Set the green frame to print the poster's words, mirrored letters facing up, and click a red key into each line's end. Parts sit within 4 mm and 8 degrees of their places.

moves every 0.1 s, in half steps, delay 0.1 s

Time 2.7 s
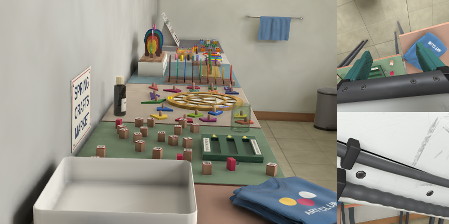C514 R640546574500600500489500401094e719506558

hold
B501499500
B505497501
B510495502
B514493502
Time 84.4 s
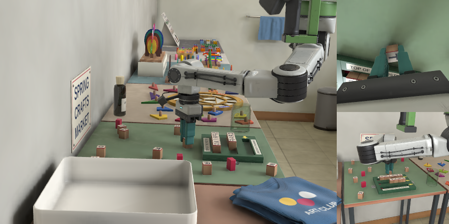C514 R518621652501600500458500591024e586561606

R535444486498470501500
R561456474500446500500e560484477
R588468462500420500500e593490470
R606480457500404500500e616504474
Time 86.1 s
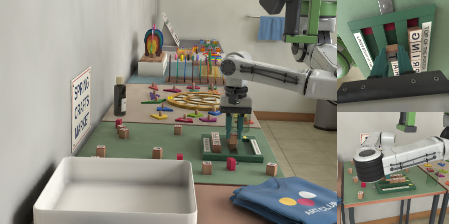C514 R553613638500600500400500502024e626562599

R501526502
R500520504
R500512504
hold
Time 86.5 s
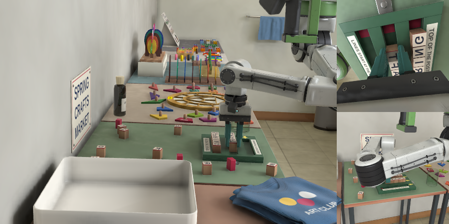C514 R553619638500600500400500502024e626565600

hold
R501502502501500502511
hold
hold
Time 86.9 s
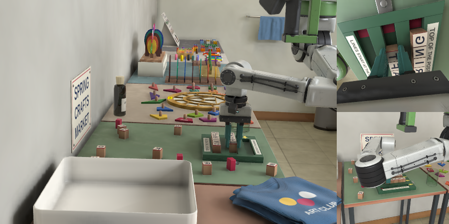C514 R554619638499600500400499502024e627565600

hold
hold
R500500500
hold
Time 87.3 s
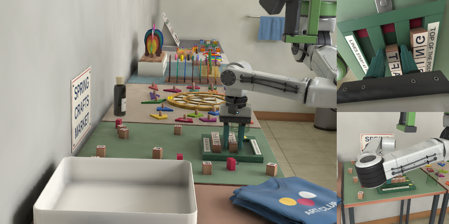C514 R553619639499600500400499502035e627566600

hold
R500480500
R500460500
R500458500
R498468501
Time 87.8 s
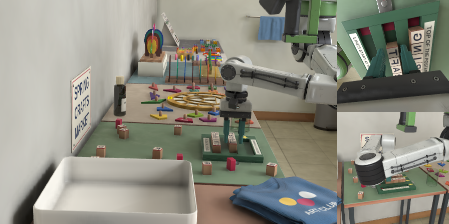C514 R553614638499600500400499502035e627564600

R487480505499496498500
R468488513501490497500
R440496523500478500500
R415500532500470500500e401500506
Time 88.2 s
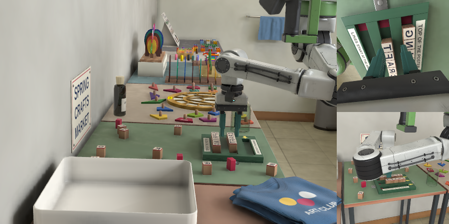C514 R549610640500600500400500497035e622561599

R397500540500464500500e382498513
R389500542500462500500e378498523
R387500543499460503500
R387498543499460503500
